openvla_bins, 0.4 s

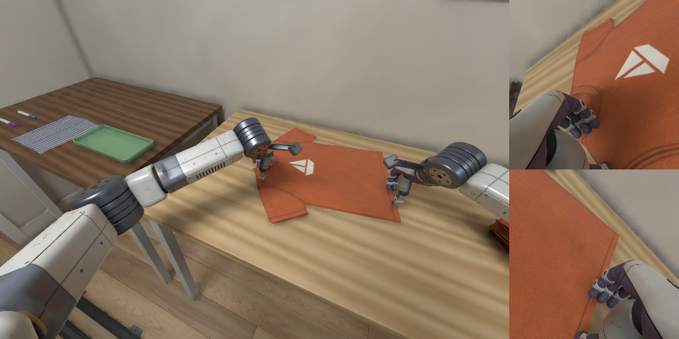R 403 70 643, 0 75 66, 24 -64 73, 45, tips 15 17 124, 21 76 125, 4 77 125, -12 78 122, -27 79 109. L 33 8 714, 0 75 66, -24 64 -73, 45, tips 15 -17 124, 21 -76 125, 4 -77 126, -12 -78 122, -28 -79 109. Base. Camera 511, 0 -75 -66

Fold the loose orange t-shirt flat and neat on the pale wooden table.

128 134 132 128 128 128 119 128 128 128 128 128 128 128 128 128 128 128 128 128 128 128 128 133 132 126 129 127 119 128 128 128 128 128 128 128 128 128 128 128 128 128 128 128 128 128 128
